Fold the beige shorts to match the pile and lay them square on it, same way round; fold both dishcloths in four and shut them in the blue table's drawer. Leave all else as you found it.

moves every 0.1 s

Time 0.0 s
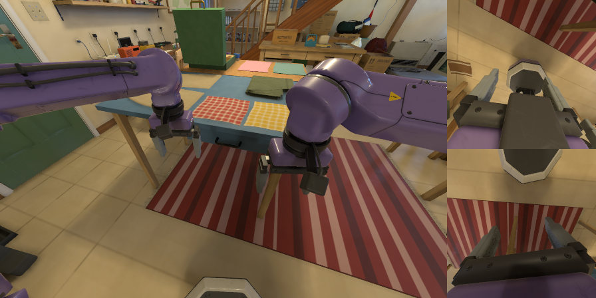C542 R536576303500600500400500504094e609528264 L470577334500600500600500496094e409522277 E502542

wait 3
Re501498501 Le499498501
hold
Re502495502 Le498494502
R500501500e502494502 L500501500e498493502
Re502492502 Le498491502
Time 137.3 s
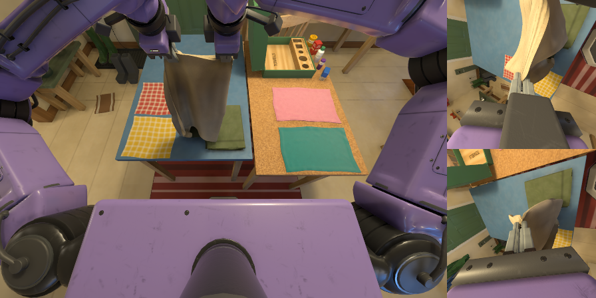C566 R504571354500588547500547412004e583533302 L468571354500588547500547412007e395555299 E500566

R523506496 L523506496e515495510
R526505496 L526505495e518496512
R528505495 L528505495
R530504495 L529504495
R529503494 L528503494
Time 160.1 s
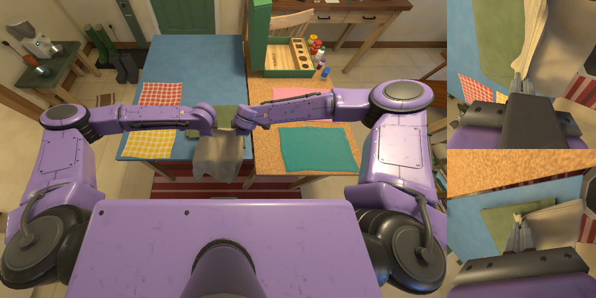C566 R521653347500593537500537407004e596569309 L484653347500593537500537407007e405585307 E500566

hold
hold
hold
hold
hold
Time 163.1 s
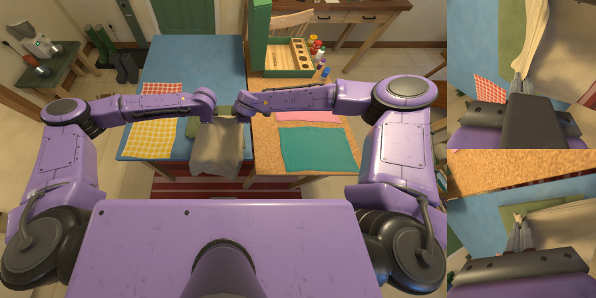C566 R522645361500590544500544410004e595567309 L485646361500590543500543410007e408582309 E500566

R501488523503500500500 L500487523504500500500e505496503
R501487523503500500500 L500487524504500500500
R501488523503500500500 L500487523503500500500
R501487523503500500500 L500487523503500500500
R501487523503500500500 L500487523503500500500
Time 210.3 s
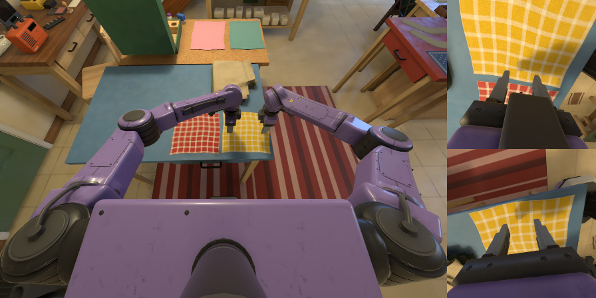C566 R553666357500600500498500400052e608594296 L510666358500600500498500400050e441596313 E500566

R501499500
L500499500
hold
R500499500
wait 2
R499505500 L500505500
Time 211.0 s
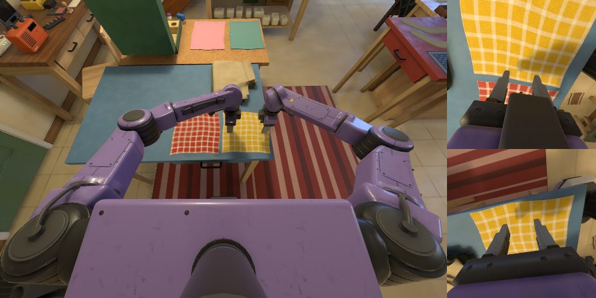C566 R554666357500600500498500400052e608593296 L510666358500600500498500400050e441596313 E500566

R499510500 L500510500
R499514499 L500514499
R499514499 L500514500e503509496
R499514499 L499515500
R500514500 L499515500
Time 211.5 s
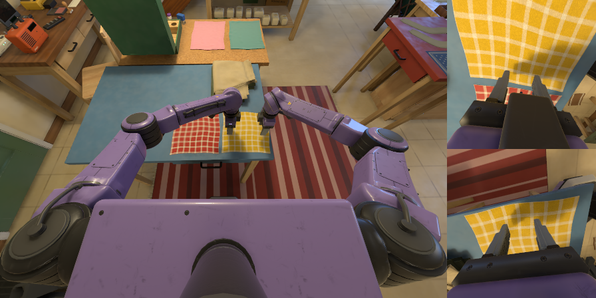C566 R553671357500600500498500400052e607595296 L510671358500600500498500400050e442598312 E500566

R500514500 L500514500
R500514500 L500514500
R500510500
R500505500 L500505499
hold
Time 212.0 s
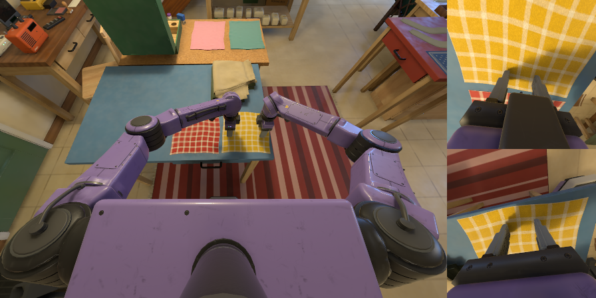C566 R553676357500600500498500400052e606598296 L510676358500600500498500400050e443600311 E500566

hold
hold
hold
R500501500 L500501501
R500502500 L500502500
R500503500 L500503500
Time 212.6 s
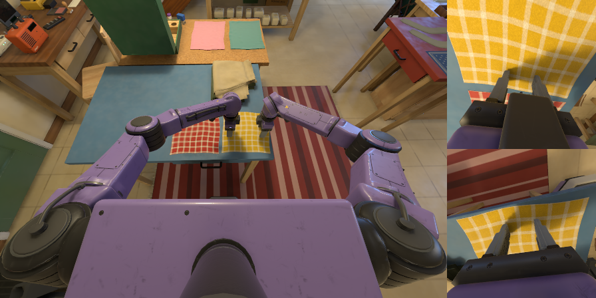C566 R553676357500600500498500400052e606598296 L510677358500600500498500400050e443600311 E500566

R500504500 L500503500
R500504500 L500503500
R500504499500500501492 L500503500500500500494
L500504500
hold
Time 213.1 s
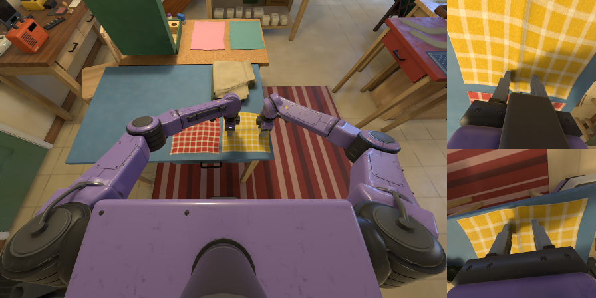C566 R553677357500600500498500400044e606598296 L510677358500600500498500400044e444600311 E500566

R500503500
R500503500500500500490 L500503500500500500490
R500503500500500500490 L499503500500500500490
R500503501500500500494 L499503500500500500494
hold
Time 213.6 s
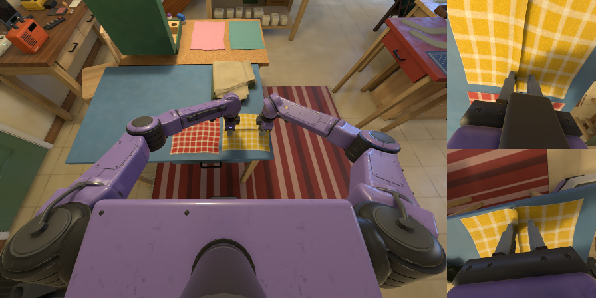C566 R553677357500600500498500400028e606598296 L510677358500600500498500400029e444600311 E500566

hold
hold
R500504501500500500492 L499503501500500501492
hold
R501503500500500500492 L500503501500500500492
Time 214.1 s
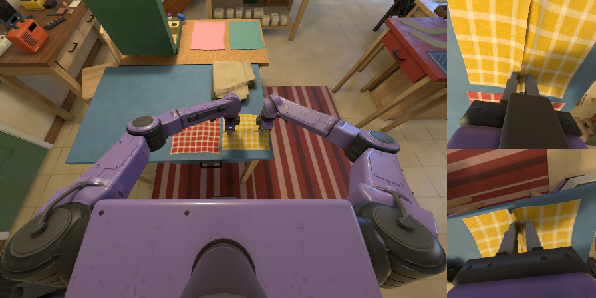C566 R553677357500600500498500400013e606598296 L510677358500600500498500400013e444600311 E500566

hold
R501503500500500500495 L500503501499500500495
hold
R500504500500500500495 L499503501500500500495
L499503501500500500500
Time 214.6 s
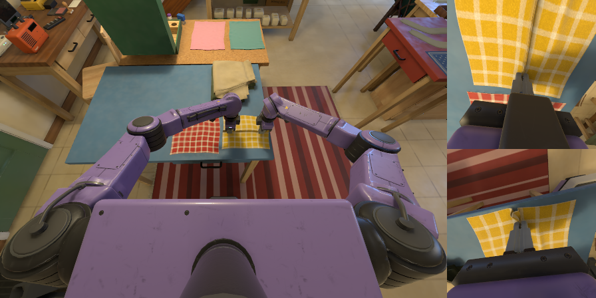C566 R553677357500600501498501400003e606598296 L510677358500600500498500400003e444600311 E500566

hold
R500503500
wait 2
R501500500499501500500 L499500500
R501497500 L499497500
R501491501 L499491501
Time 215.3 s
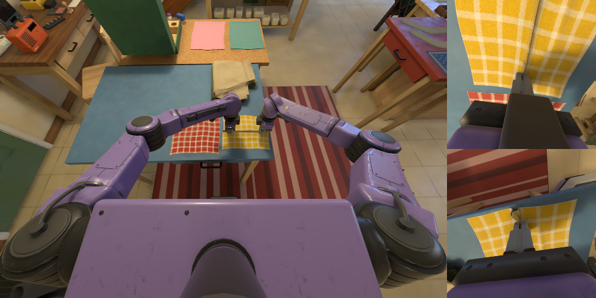C566 R553677357500600500498500400003e606598296 L510677358500600500498500400003e444600311 E500566

R501485501 L499484501
R501478501 L499478500
R500475501 L499476500
R500473501 L499474501e494490504
R500473502 L499473502e495490504
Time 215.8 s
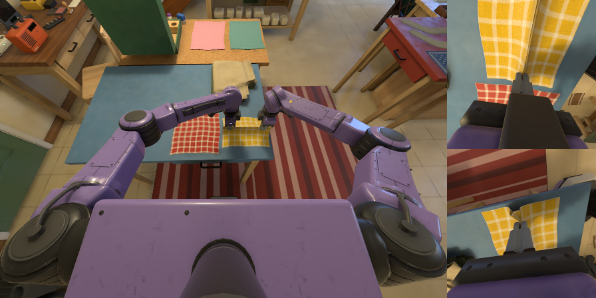C566 R553667357500600500498500400003e608594296 L510667358500600500498500400003e441596313 E500566

R501473502499500499500 L499472503e496490504
R501473503 L500473503e497488504
R500474505500500499500 L500474504e499487504
R500475508501500500500 L499475507502500501500e500488504
R500476512503500500500 L499476510503500501500
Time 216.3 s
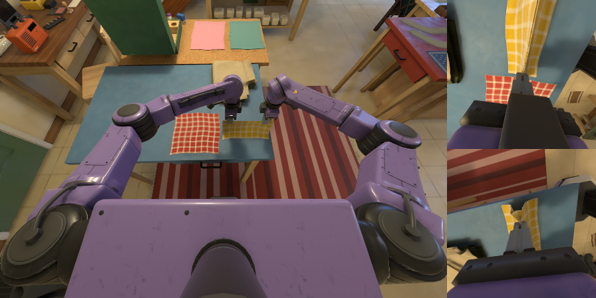C566 R553656359500600500498500400003e609589297 L510656360500600501498501400003e440591314 E500566

R499477516505499500500 L498478514505499500500
R499479520506499500500 L498479518506499500500
R499481522507498500500 L498481520507498500500
R500485521507498500500 L499484519507499500500
R500488519506498499500 L499488517506499500500
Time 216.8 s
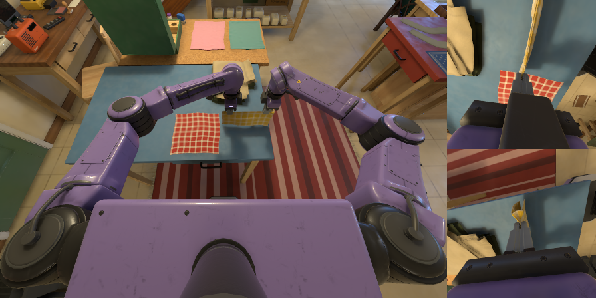C566 R553648368500600509500509400003e608586299 L510648368500600510500510400003e440586316 E500566

R500491515505499499500 L499491513505499500500
R500493511504500500500 L499494510504499501500e502499500
R500496506503500500500 L499496506
hold
hold
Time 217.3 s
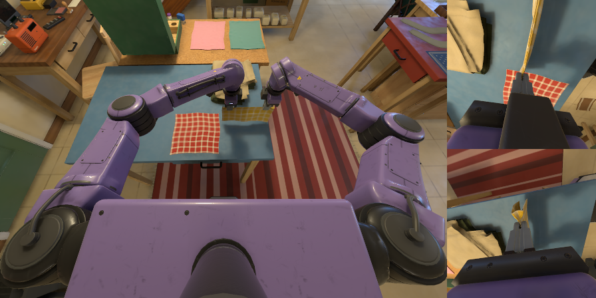C566 R553645371500599513500513401003e607585300 L509645371500599514501514401003e441585316 E500566

hold
R500500500
hold
L499500500500500500500
hold
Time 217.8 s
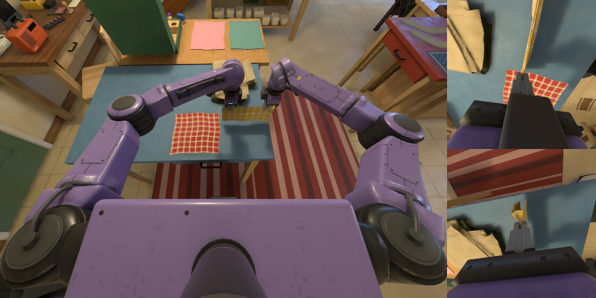C566 R553645371500599513500513401003e607585300 L509645371500599514501514401003e441585316 E500566

hold
hold
hold
L500501499
hold
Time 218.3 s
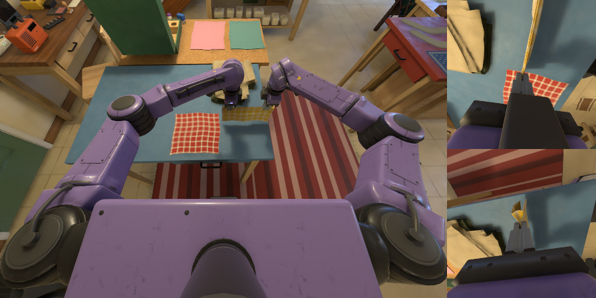C566 R553645371500599513500513401003e607585300 L509645371500599514501514401003e440585316 E500566

hold
R500502500501500500500 L500502500501500500500
R500504500503499500500 L500504499502500500500
R500508499505499500500 L500508499505500500500
R500511498507500500500 L500511498507500500500
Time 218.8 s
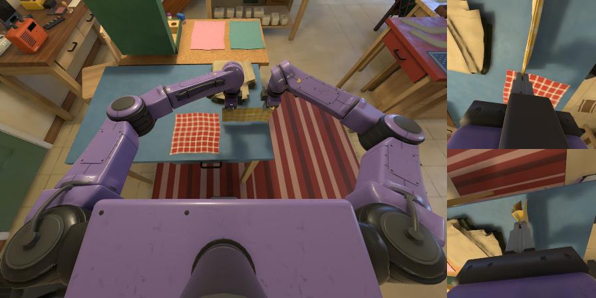C566 R553647371500599517501517401003e607586299 L509647371500599517501517401003e440585316 E500566

R500514496509500500500 L500514497509500500500
R500515495510500500500 L500516495510500500500
R500517493512500500500 L500517494511500500500e489510497
R500517492513500500500 L500517492513500500500e489511497
R500518489513500500500 L500517489513500500500e488511496
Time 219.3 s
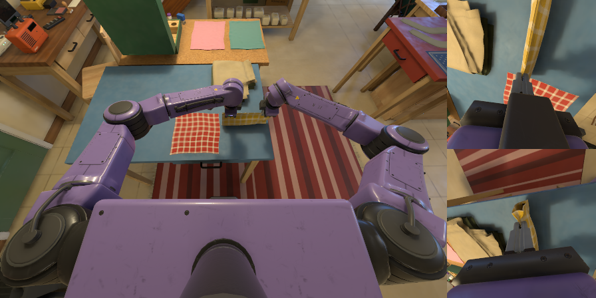C566 R553654369500595533501533405003e612590294 L510654368500595532501532405003e435589315 E500566

R501517486513500500500 L501517486514500500500e490509497
R501517484514500500500 L501516484514500500500e491509497
R501516482514500500500 L501516482514500500500e493509497
R501515482514500500500 L501515481513500500500e494510496
R501514481514500500500 L500514482513500500500
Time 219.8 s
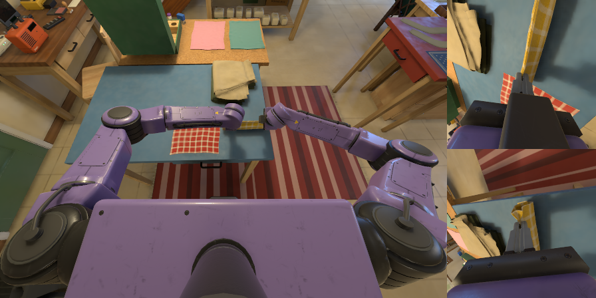C566 R553661362500586551501551414003e618594286 L510661361500586551501551414003e431593313 E500566

R500514482514500501500 L501514482514500501500
R501514482513499501500 L501514482514500501500
R501513483513500500500 L501513483514500501500
R501512483513500500500 L501513483513500500500
R501512483514500500500 L500513483513500500500e503516494
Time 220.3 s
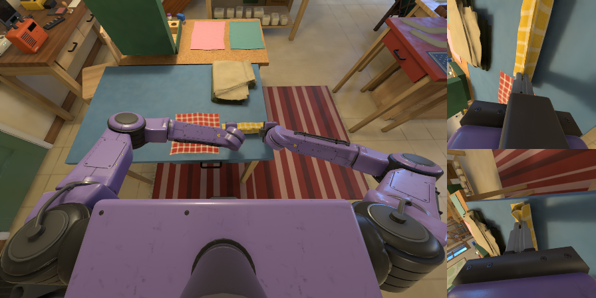C566 R553667355500575567501567425003e621597278 L510667354499574567501567426003e431597312 E500566

R501512483514500500500 L501512483514500500500e504518493
R500511484514500500500 L501510484513500500500
R501510485513500500500 L501509485513500500500
R501509487511500500500 L501508487511500500500
R501507488509500500500 L500507488509500500500
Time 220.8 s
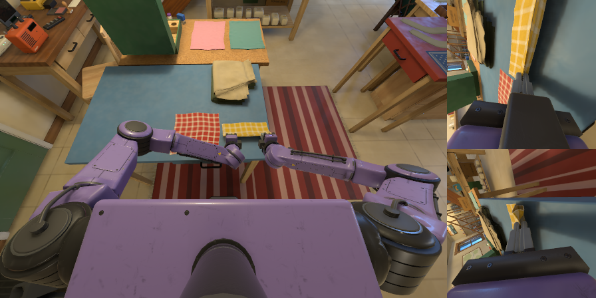C566 R554671349500562579501579438003e622601272 L511671348500562579501579438003e433604309 E500566

R500505490507500500500 L500506491507499501500
R500503493505500500500 L500504493505499500500
R500502496503500500500 L500502496504500500500
L500501498502500500500
R500500500501500500500
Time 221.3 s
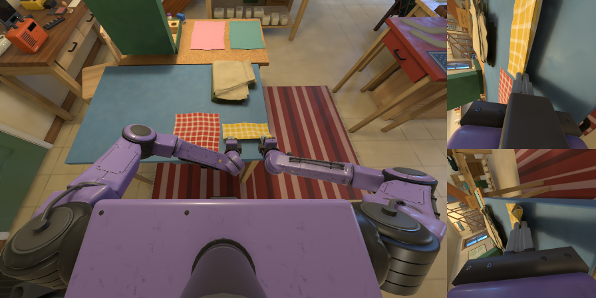C566 R554672346499556583501583444003e622603270 L511672345499556583501583444003e435607307 E500566

R500500500
hold
R500500500500500500510 L500499500500500500510
R500500500500500500505 L500499500500500500505
hold
R500499499
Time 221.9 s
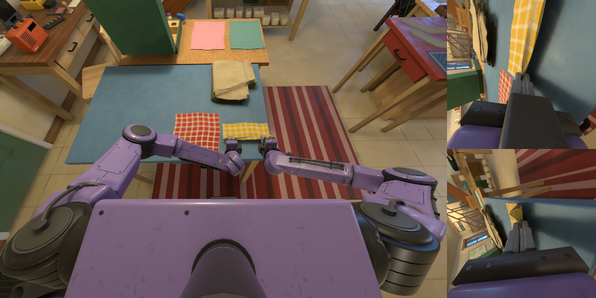C566 R554672346499556583501583444006e622603270 L511672345499556583501583444006e435607307 E500566

R500499499500500500504 L500499499500500500504
hold
hold
hold
R500500500500500500505 L499500500500500500506
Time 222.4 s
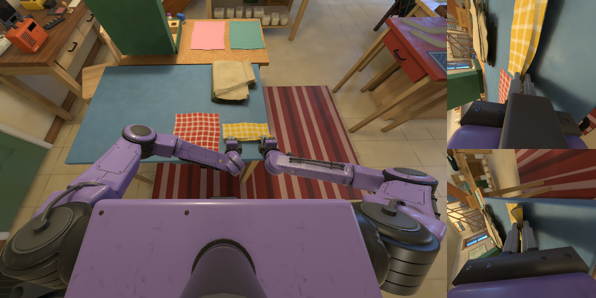C566 R554672346499556583501583444010e622603270 L511672345499556583501583444009e435607307 E500566

hold
R500499499 L500499499
R500498496499500500500 L501499497499500500500
R500498493497500500503 L501498493497500500500
R501497488496500500500e505496493 L502497488495500500500
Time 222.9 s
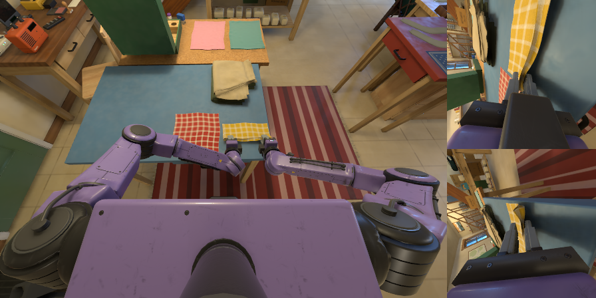C566 R554672345499557582501582443018e623602270 L511672344499557582501582443015e435607307 E500566

R502496485495500500500 L502496484495500500503
R502495482495500500500 L501495482495500500500e495504497
R501495483494500500504 L500495482494501500503e494504497
R498493487493500500500 L498494487492500500500
R496491492491500500505 L495492492491500500505
